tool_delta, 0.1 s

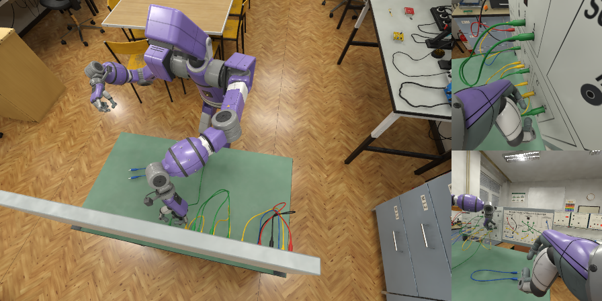R -588 787 681, 48 75 -45, -17 -42 -89, 9, tips 18 30 106, 18 65 108, 6 43 74, -10 40 66. L -242 819 157, -46 79 -40, -89 -42 18, 10, tips 18 -29 107, 18 -65 108, 6 -43 74, -10 -40 66. Base. Camera 1018, -4 87 49, 100 4 0

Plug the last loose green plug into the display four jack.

R500500500500500500499t500500500i500500500m500500500r500500500 L488500476500500500499t500500499i500501500m500499500r500500500
